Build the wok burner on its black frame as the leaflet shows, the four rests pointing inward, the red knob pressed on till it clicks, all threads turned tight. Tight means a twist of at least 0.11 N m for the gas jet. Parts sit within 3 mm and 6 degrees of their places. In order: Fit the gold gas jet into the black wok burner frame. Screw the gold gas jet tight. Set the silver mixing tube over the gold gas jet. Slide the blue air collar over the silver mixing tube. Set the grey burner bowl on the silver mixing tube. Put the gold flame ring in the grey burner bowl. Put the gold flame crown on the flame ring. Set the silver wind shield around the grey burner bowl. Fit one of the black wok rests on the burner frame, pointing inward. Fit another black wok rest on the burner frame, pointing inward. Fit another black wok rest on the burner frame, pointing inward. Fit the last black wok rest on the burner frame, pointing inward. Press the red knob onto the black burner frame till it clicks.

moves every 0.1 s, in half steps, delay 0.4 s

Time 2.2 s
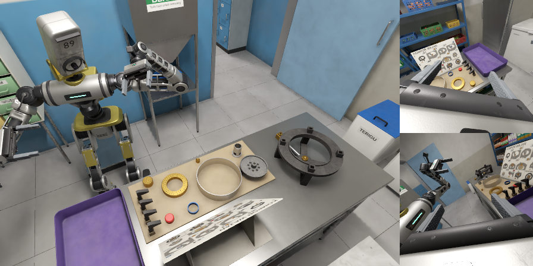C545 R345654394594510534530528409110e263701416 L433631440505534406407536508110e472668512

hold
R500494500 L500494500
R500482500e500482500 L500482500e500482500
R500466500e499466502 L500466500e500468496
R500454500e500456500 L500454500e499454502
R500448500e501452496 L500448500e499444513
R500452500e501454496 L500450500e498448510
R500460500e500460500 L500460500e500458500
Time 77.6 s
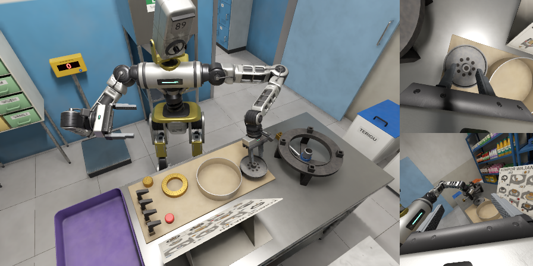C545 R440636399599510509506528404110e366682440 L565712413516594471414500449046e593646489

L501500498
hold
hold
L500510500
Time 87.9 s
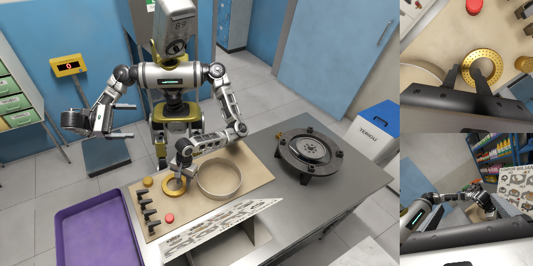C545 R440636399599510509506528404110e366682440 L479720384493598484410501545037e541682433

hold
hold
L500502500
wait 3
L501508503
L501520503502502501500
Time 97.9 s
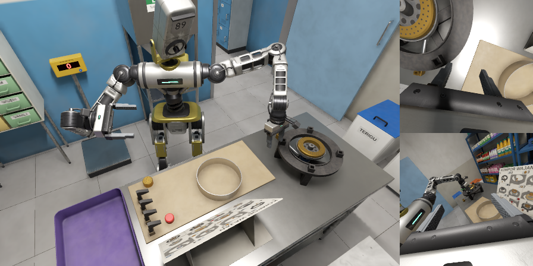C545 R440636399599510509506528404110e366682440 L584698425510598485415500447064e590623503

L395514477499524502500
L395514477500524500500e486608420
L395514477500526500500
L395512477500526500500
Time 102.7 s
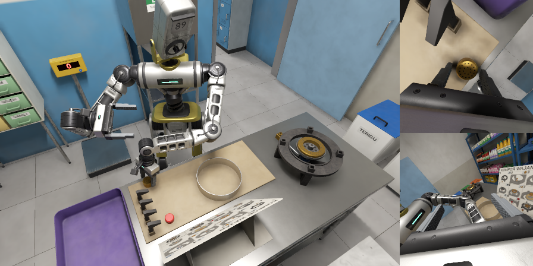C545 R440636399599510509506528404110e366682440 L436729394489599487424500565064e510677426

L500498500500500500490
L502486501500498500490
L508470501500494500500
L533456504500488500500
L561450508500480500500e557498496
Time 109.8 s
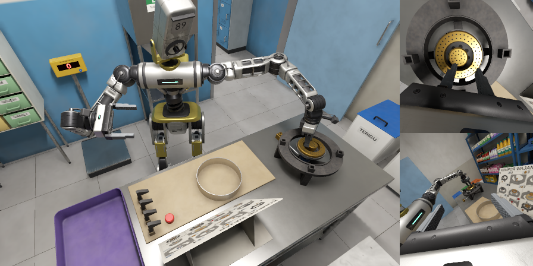C545 R440636399599510509506528404110e366682440 L620695423516598488440500420026e592632499

L400516470494524498500
L400518470494524498500
L399518472497524497500
L399518472496524499500
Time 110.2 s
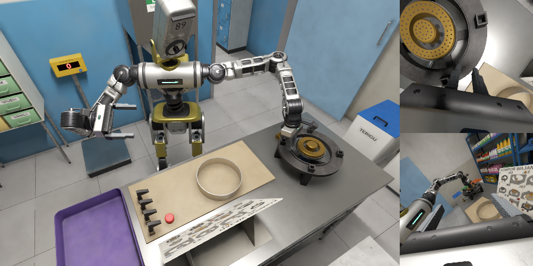C545 R440636399599510509506528404110e366682440 L598698417517597483427501432026e592633498

L399518472494526498500
L399516472494526498500
L401518473496524499500e492558443
L407526473496522499500e486556441
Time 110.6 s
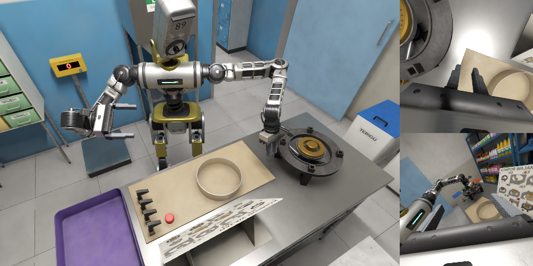C545 R440636399599510509506528404110e366682440 L579701412516596477416500445026e593638493

L419534476494520498500e483552449
L444536485496518500500
L471534493497512501500
L488526498498506499500
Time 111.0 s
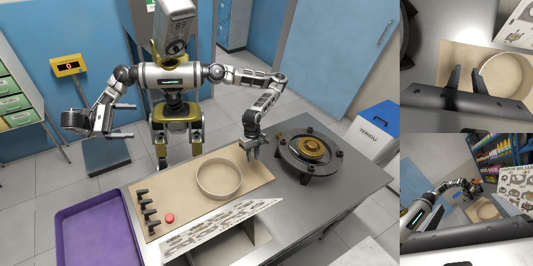C545 R440636399599510509506528404110e366682440 L554707405512595470407500464026e591654479

L496514499
L500506500500502500500
L500502500
hold
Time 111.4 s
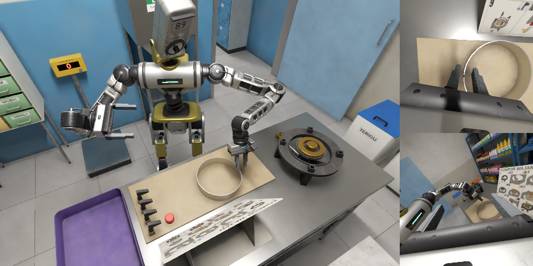C545 R440636399599510509506528404110e366682440 L546714403510594467404500473026e589660474

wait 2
L502512501
L504526501499500502500
L504544501
L502554501
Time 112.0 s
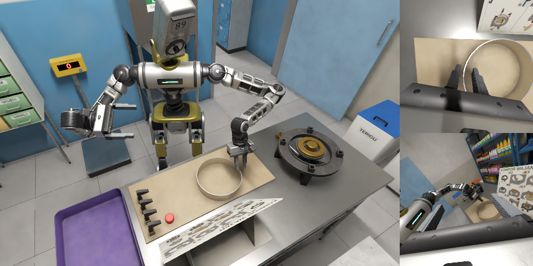C545 R440636399599510509506528404110e366682440 L546714403509594467404500474026e589660474

L500548500
L500536500
L500522500
L500508500
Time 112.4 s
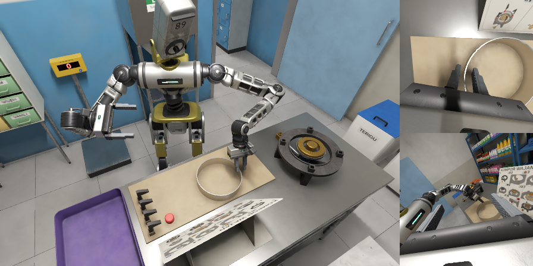C545 R440636399599510509506528404110e366682440 L546722403509594467404500474026e589662475

L500502500
L500500500500500500474
L500500500
hold
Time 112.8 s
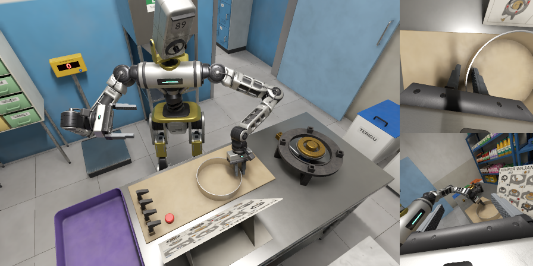C545 R440636399599510509506528404110e366682440 L546729403509594467404499474026e588664475

hold
L500498500
L500486500500496500500
L502470501500494500500
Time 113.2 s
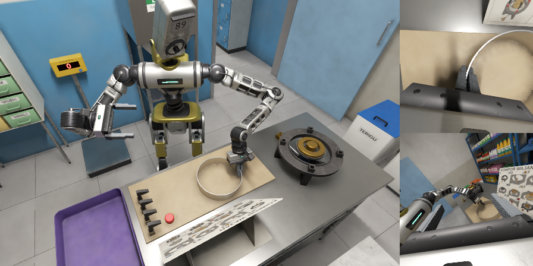C545 R439636399599510509506528404110e366682440 L546729403509594467404500474004e588664475

L507442503499486504500
L518422509499476504500
L535414520499470502500
L552418531499468502500
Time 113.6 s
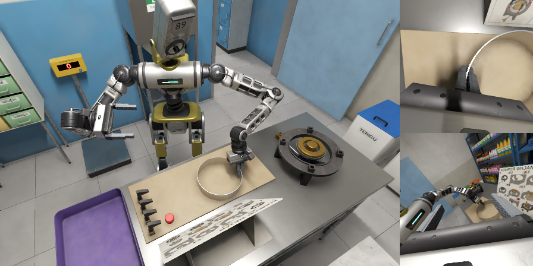C545 R440636399599510509506528404110e366682440 L547726403511594468404501471004e588664474

L567432536497468501500
L578446543499468502500
L583460547499468502500
L587468548499468502500
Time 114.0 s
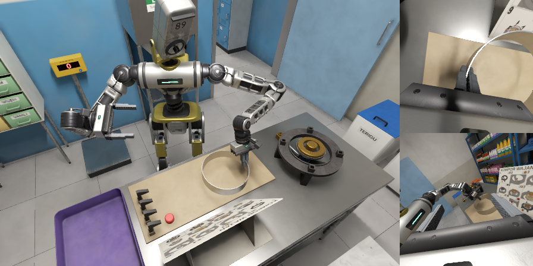C545 R440636399599510509506528404110e366682440 L553711406516594470411501454004e590658477

L588474549499468502500e491428569
L590476549497468501500e484436569
L590478549498468499500e481440561
L588478551500468500500e479448550
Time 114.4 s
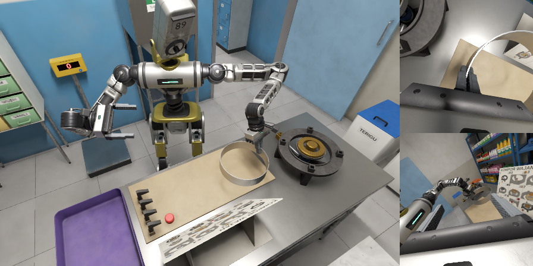C545 R440636399599510509506528404110e366682440 L573699417523594475427500432004e593637494

L588478551497468501500e478460547
L588476549497468501500
L590476551498468499500
L588476551498468499500
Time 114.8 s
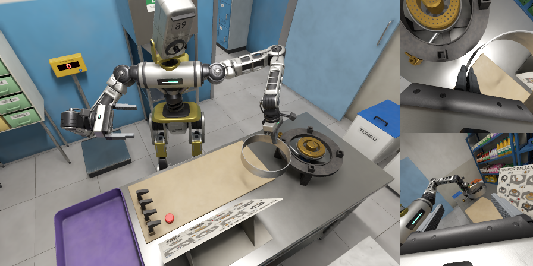C545 R440636399599510509506528404110e366682440 L593695429529594482446501416004e589624507

L588478551498468499500
L588480551498468499500
L585488547498470499500
L575498544498474499500
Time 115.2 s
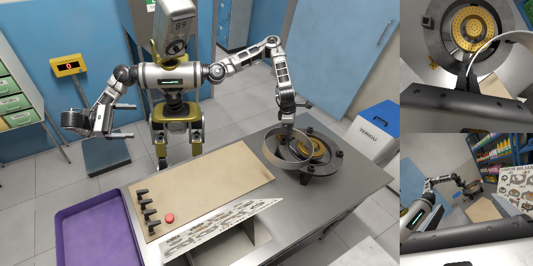C545 R440636399599510509506528404110e366682440 L613690440532594490469500405004e585618514

L551512530498480499500
L527522514498486499500
L511518504496492499500
L502510501
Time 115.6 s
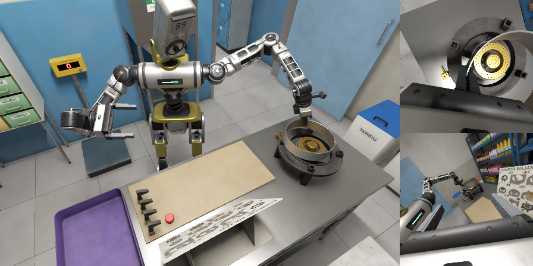C545 R440636399599510509506528404110e366682440 L631688451534594498491501400004e584617516

L498502499
L498498499497500501500
L498498499
hold
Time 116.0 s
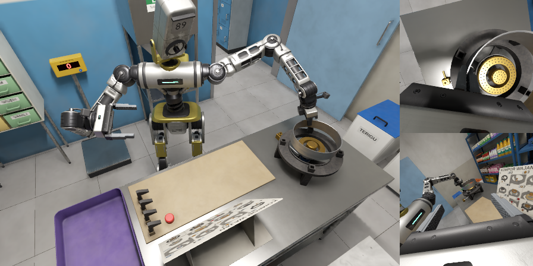C545 R440636399599510509506528404110e366682440 L635692453534594500499500400004e585618514

L498498499496500499500
hold
L500496500
hold
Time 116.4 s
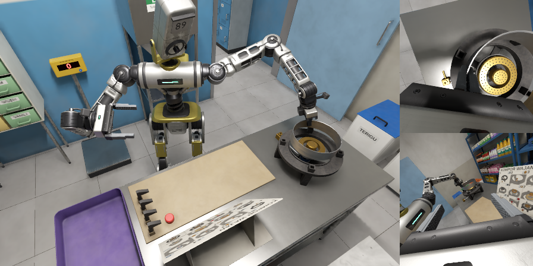C545 R440636399599510509506528404110e366682440 L635693453534594500499500400004e585618514

hold
hold
L499496497
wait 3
L501506498
L501518498
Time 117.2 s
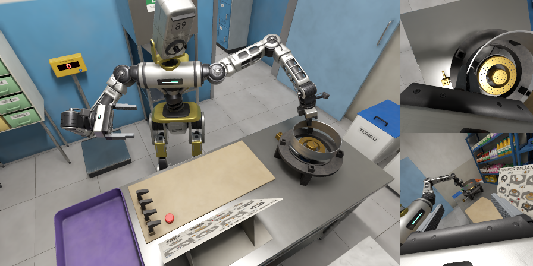C545 R440636399599510509506528404110e366682440 L635692453534594500499500400004e585618514

L501534498
L500542500
L500536500
L498524499496500500500
L498516499
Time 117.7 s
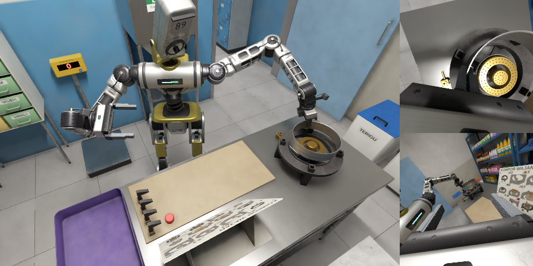C545 R440636399599510509506528404110e366682440 L635696453534594500499500400004e586619513

L498514499
L499510497
hold
L500500500
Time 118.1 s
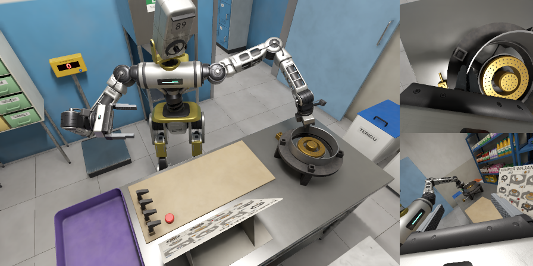C545 R440636399599510509506528404110e366682440 L635703453534594499499499400004e587621511

hold
L499500497
L498500499
hold
hold
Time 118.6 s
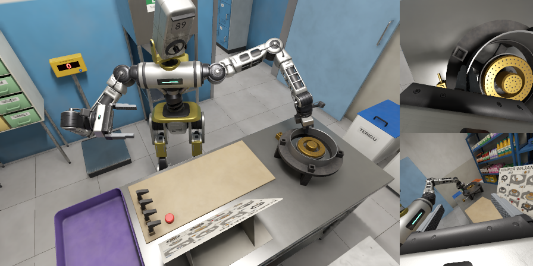C545 R440636399599510509506528404110e366682440 L635705453534594499499499400004e587621511

L501500498500500500511
L501498498
L500486500
L500470500500502500500e495496513
L494448493500508500500e493494519
L484434485501516498515
L463444469499524497500
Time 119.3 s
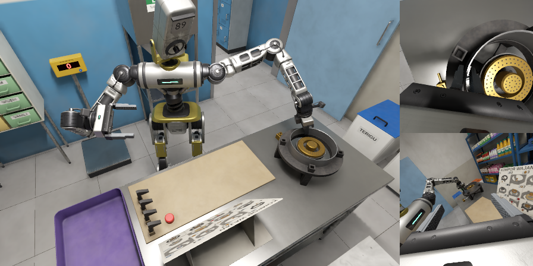C545 R440636399599510509506528404110e366682440 L635704453534594499499500400015e587621511

L443464448499532497500
L433482440501536498500
L429494439501536498500
L430502437499534497500
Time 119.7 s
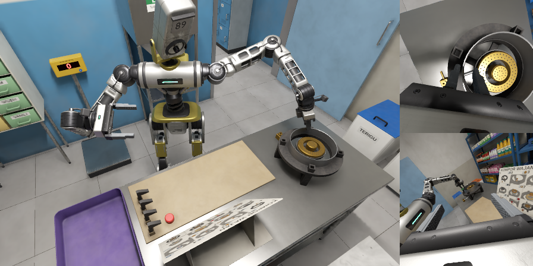C545 R440636399599510509506528404110e366682440 L633693450535594496490500400030e586619514

L430504437498534499500
L429506439498536499500
L429506439499536497500
L427508438498534499500
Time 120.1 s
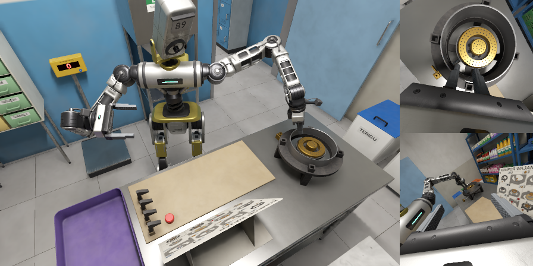C545 R440636399599510509506528404110e366682440 L616690435534593485461500408030e586620512

L427508438498534499500
L429506439498536499500
L429506439498536499500
L427508438496534499500
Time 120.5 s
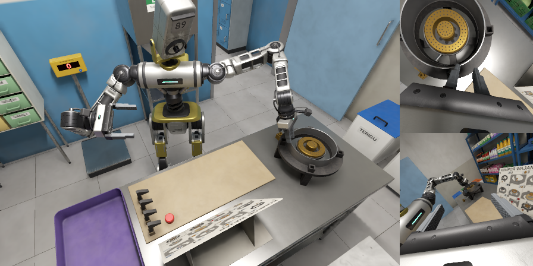C545 R440636399599510509506528404110e366682440 L600691421530592476438500422030e590625505

L427508438496534499500
L427506440498536499500
L427506440498536499500
L427506440496534499500
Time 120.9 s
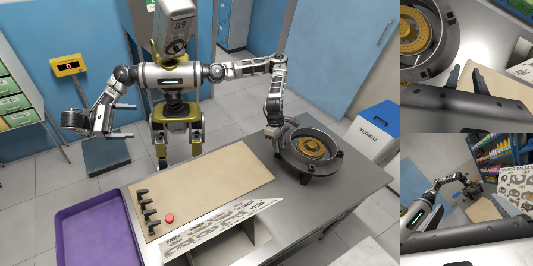C545 R440636399599510509506528404110e366682440 L586692409524592468421500439030e592633497

L427506438496534499500
L427506438496534499500e480542435
L427506440496536499500e476534435
L426506442497536501500e470536437
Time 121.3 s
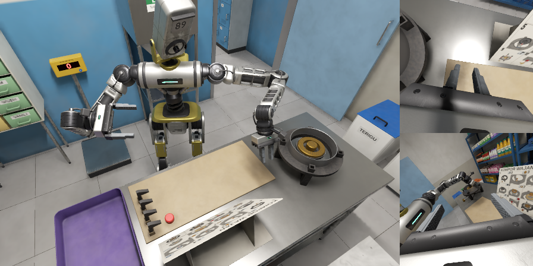C545 R440636399599510509506528404110e366682440 L567694394514591461406500465030e592651480

L426508442497534501500
L427506440496534500500
L426506442496536500500
L425506444497536501500
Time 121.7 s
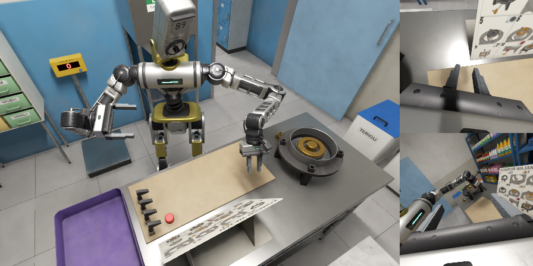C545 R440636399599510509506528404110e366682440 L551695381503590457400500492030e586661465

L428506442497534501500
L428506442497534501500
L425506444496534500500
L425506444496534500500
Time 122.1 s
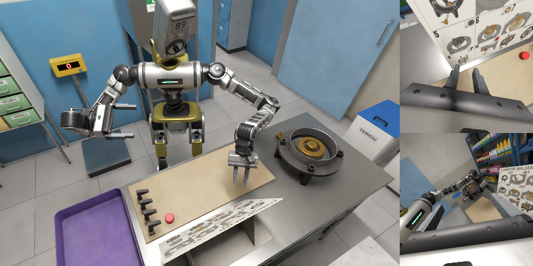C545 R440636399599510509506528404110e366682440 L534697367491589455402499520030e577666451

L428506442497534501500
L429506445497534501500
L432506448497532501500
L444504457497528501500
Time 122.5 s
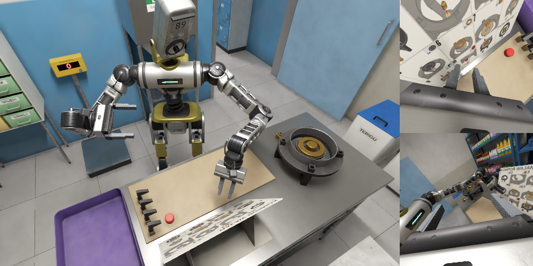C545 R440636399599510509506528404110e366682440 L518698355479588458411500545030e565668438

L457504466497520501500
L467502475497516501500
L473502481499512502500
L487502489499506502500
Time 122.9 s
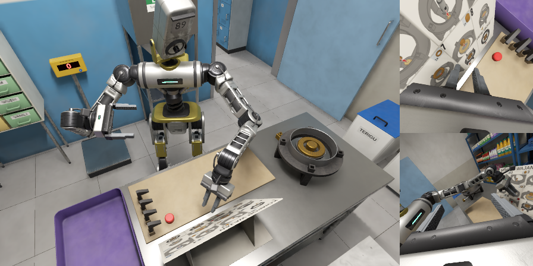C545 R440636399599510509506528404110e366682440 L504699344469588463423500564030e553666430

L497500497
hold
hold
hold
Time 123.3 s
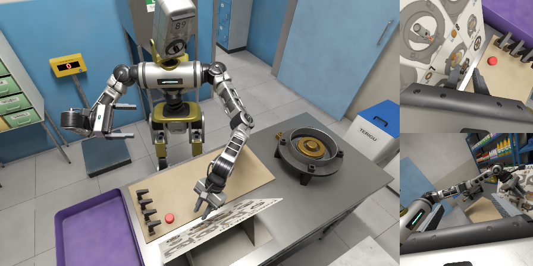C545 R439636399599510509506528404110e366682440 L497700339464587466431499572030e543664424

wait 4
B500500495
B500500482
L498500499 B500500465
R496500500 L496500500 B500500450
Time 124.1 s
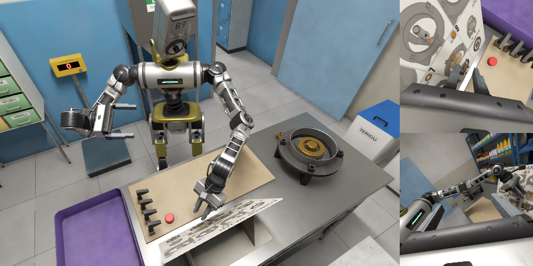C545 R440636399599510509506528404110e366682440 L497700339464587466431499572030e543664424

L496500500 B500500441
B500500439
L498500499 B500500443
B500500453
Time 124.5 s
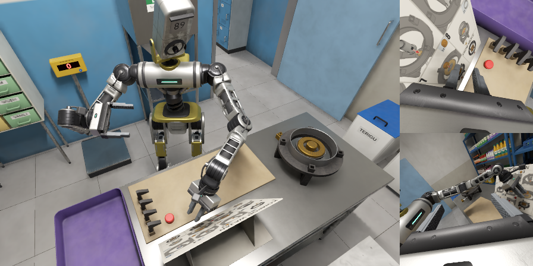C545 R432636401600510501499528404110e360682450 L485700337461587469436499577030e535664417

L502500501 B500500468
R503500499 L504500500 B500500486
L507500498
hold
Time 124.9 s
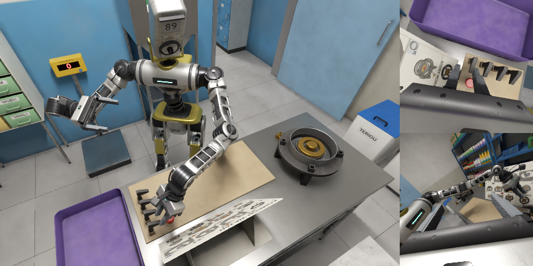C545 R414636408598510483481528406110e353682469 L454700336456587476451499587030e519664406

L500500500
R500500500
hold
hold
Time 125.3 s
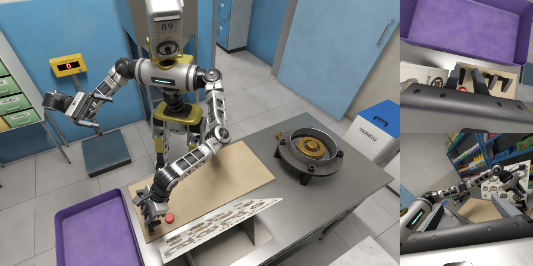C545 R410636410597510479477528407110e352682472 L448700336455587478455500589030e517664404

L500510500
L502522501
L504540501
L504552501
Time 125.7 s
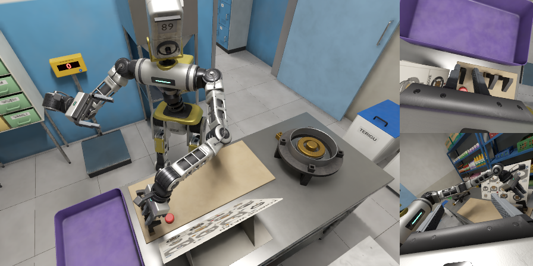C545 R410636410597510480478528407110e352682471 L448700336455587478455499589030e517664404

L502556501498500499500
L500552500
L500540500
L499526502
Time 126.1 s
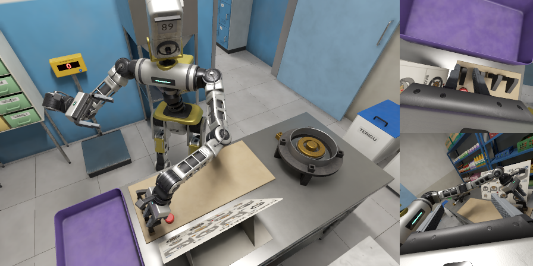C545 R410636410597510480478528407110e352682471 L449708336455587478455499589030e517667405

L499514502
L500506500
hold
hold
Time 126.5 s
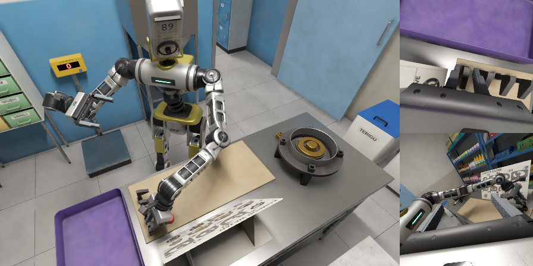C545 R410636410597510480478528407110e352682471 L449717336456587477455500589030e517671407

L500500500500500500470
hold
hold
hold
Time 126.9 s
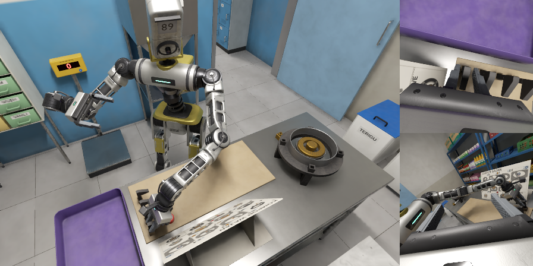C545 R410636410597510480478528407110e352682471 L449718336456587477455500589030e517671407

L500498500
L500486500
L502468501
L513444505500494500500
L531428510500486500500
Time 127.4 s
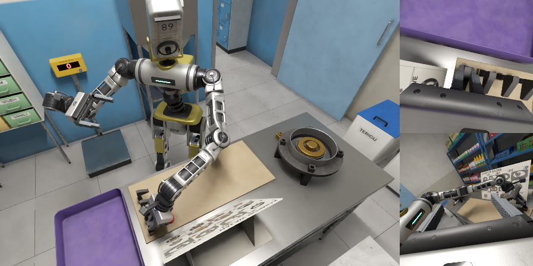C545 R410636410597510480478528407110e352682471 L449718336456587477455500589013e517671407

L561436519502476501500
L583452530501472503500
L596470535500470500500
L598476535500470500500
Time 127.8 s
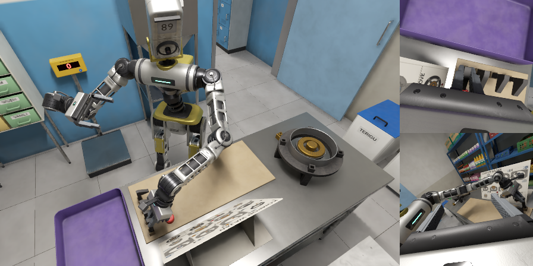C545 R410636410597510480478528407110e352682471 L452707338457587475450500587013e522668406

L600480536502470501500
L602484537502470501500
L602484537500470500500
L600484536500468500500
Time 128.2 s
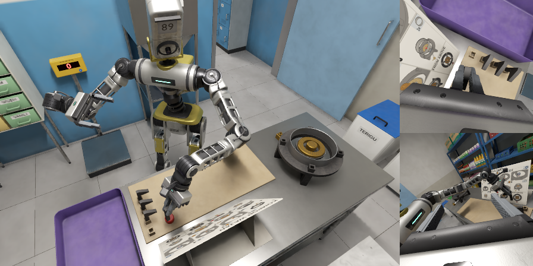C545 R410636410597510480478528407110e352682471 L469700343462586466434500575013e538668410

L600484536502468501500
L602484537503470499500
L602484537501470498500
L602484537500470500500
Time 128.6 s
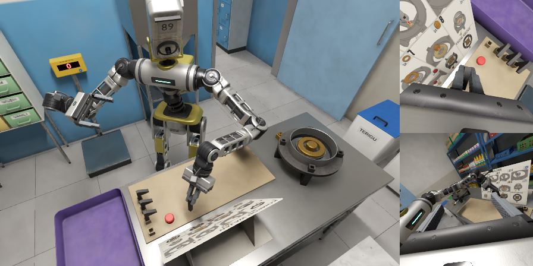C545 R410636410597510480478528407110e352682471 L494696352472586458416500555013e561664423

L602482537500470500500
L602482537500470500500
L601484539500470500500
L601484539500470500500
